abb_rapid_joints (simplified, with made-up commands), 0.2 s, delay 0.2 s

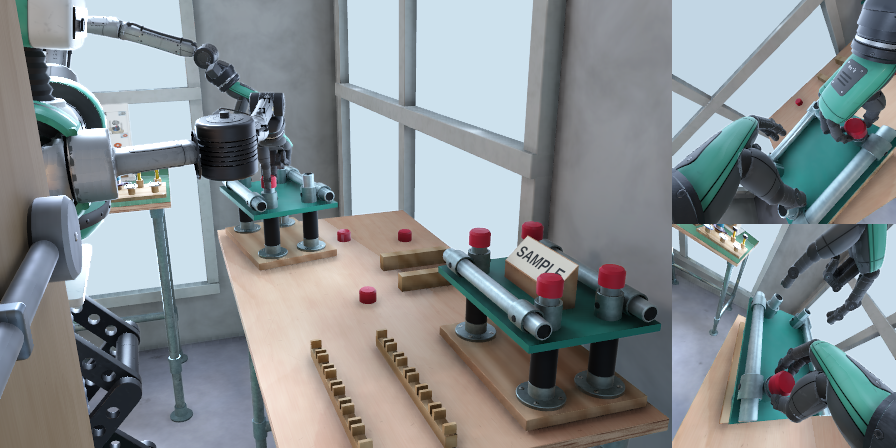R joints 95 -2 -86 71 91 -56 -1, 460 228 198, -2 3 -100, 29 96 2, 25, tips 14 24 124, 25 64 125, 5 65 123, -10 43 56, -22 42 51. L joints 8 133 -7 115 124 -35 9, 461 348 283, 0 1 -100, -99 16 0, 87, tips 15 4 124, 24 -98 125, 6 -98 125, -10 -41 66, -21 -39 59. Torso joints 294. Base. Camera 195 -1189 566, 27 91 -32, 95 -30 -3
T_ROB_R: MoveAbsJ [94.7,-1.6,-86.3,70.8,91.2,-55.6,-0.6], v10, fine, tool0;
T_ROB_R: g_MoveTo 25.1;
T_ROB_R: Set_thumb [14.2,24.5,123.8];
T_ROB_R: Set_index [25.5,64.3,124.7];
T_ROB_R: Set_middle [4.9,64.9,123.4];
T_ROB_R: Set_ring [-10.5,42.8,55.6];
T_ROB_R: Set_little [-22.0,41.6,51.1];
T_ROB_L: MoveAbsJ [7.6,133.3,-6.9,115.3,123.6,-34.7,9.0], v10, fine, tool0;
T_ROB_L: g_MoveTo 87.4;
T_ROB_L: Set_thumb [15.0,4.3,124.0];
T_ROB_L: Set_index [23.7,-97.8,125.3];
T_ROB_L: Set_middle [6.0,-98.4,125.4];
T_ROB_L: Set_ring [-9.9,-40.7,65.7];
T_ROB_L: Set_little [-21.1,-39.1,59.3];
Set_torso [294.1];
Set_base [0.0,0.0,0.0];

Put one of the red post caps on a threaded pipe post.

T_ROB_R: MoveAbsJ [93.0,-2.1,-87.7,69.9,90.4,-54.9,-1.3], v80, fine, tool0;
T_ROB_R: g_MoveTo 10.1;
T_ROB_R: Set_thumb [19.8,64.5,106.9];
T_ROB_R: Set_index [20.6,45.0,117.4];
T_ROB_R: Set_middle [5.1,47.9,116.7];
T_ROB_R: Set_ring [-10.7,43.0,55.2];
T_ROB_R: Set_little [-21.6,41.5,51.1];
T_ROB_L: MoveAbsJ [7.0,133.0,-6.5,114.6,123.7,-34.9,8.7], v20, fine, tool0;
T_ROB_L: g_MoveTo 88.0;
T_ROB_L: Set_thumb [14.7,5.3,124.6];
T_ROB_L: Set_index [23.7,-98.1,125.2];
T_ROB_L: Set_middle [6.5,-98.8,125.4];
T_ROB_L: Set_little [-21.6,-39.1,59.5];
Set_base [-0.1,-0.1,0.0];
